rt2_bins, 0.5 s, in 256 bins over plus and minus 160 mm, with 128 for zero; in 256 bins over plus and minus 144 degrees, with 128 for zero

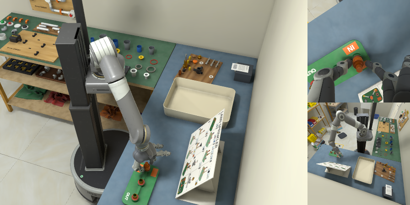R 302 -482 64, 9 7 -99, 78 62 12, 37, tips 0 -31 176, 30 125 157, 0 29 178, -30 124 157. Base. Camera 337 -1371 1413, 0 70 -71, 100 -1 0

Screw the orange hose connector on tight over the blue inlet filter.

0 128 128 128 128 128 181 209 128 132 128 128 128 128 128 124 128 128 128 128 128 128 128
